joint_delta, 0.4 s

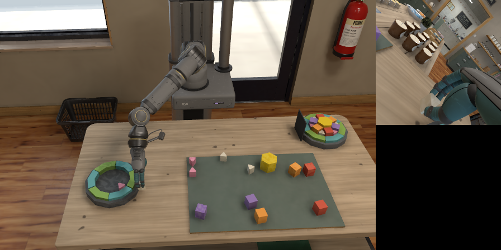R joints -2 62 -49 64 91 40 -67, 681 -204 88, 20 -2 -98, 98 -8 20, 18, tips 13 22 105, 20 53 106, 6 53 105. Torso joints 561. Base. Camera 1418 -65 974, -75 2 -66, 4 100 -1

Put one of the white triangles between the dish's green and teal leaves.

R617567462369456501638485t502513496i499494498m500494498 B500500500
